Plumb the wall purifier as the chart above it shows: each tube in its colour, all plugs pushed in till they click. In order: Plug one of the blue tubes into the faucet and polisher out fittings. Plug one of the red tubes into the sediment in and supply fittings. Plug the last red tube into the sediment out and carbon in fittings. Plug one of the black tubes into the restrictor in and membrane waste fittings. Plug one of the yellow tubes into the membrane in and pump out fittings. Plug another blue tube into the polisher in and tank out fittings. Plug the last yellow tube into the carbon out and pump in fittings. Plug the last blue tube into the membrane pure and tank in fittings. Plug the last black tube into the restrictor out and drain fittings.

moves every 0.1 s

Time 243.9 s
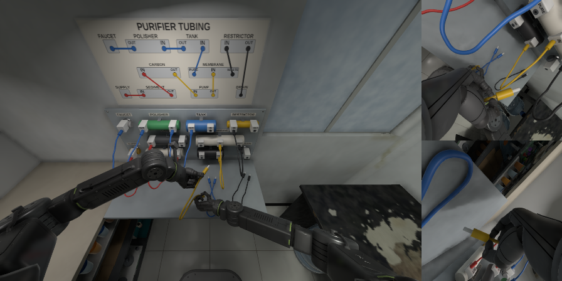C543 R488665329459517589416531455000t515530591i516544592m506536560r492534553l482533548e582618265 L495617323596529504529408474000t514468590i516454592m505462553r491464547l482465543e396594273 E500544

R456502482519473498500t502518489i504484488r500500498 L463551505498490488500
R456497483521470496500t503521487i505482485m500500497r500500498l500500498 L460543524497486491500
R459493486522470494500t503523484i505479482r500500498l500500498 L460533538496484494500
R465488490522470492500t504525481i506478479m500500497r500500498 L463521548495482497500
R471485494522470490500t505527478i507476476r500500498l500500498 L466511554494481500500e506499513
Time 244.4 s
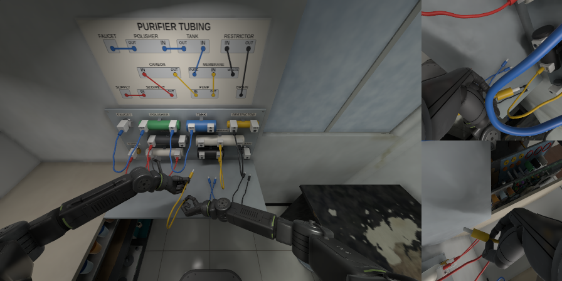C543 R468664321425496566442553437000t515530591i516544592m506536556r492534550l482534545e571618273 L479636331596515521519404482000t514468590i516454592m506462553r491464547l482465543e391596263 E500544

R478481499522471488500t505529475i507474473m500500498r500501498 L469500557493480501500
R483479504522472486500t505529476i507474474m500500498l500501498 L472491557493480502500
R490477509522474485500t505528477m500501498 L477486552493482503500
R497476514523475483500r500501499 L483485546495485503500
R505477520523476482500 L490489536
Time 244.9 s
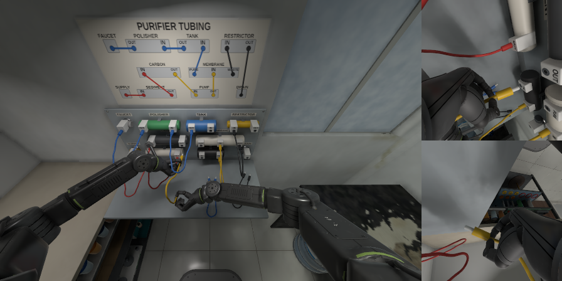C543 R460655322405497530480580443000t515532590i516545591m506537553r492535548l482535543e567603291 L467634354588521543524403497000t514468590i516454592m506462553r491464547l482465543e395594271 E500544

R512477525524477480500 L496493527498495501500
R519480530524479479500r499501499 L499497517
R526482534524480479500 L501498508
R533485539524481478500
R539489543524482478500
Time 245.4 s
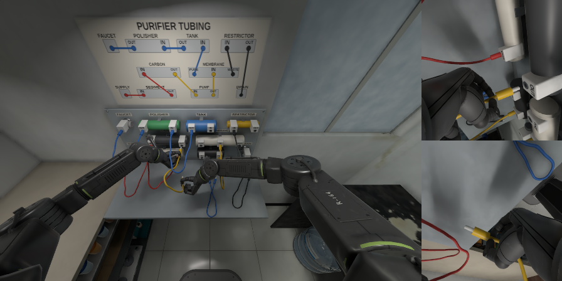C543 R468649333402520503519594473000t515532590i516546591m506537553r491536547l482535543e564583303 L466633362586522546525403500000t514468590i516454592m506462553r491464547l482465543e399594275 E500544

R544493546524483478500e498464512
R546497546523485479500
R543500542520488481500
R537502534516491485500
R525502522510494490500
